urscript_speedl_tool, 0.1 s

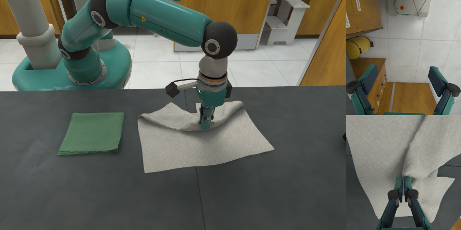R 94 430 427, 0 100 0, -20 0 98, 2. L 17 261 932, 0 100 0, -5 0 100, 96. Camera 1350, 1 69 73, 100 -2 0

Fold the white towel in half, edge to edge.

speedl(in_tool([-0.006, -0.049, 0.042, 0.00, 0.00, 0.00]), a=5) # right
rq_move(222) # right
speedl(in_tool([0.000, 0.000, 0.000, 0.00, 0.00, 0.00]), a=5) # left
rq_move(0) # left
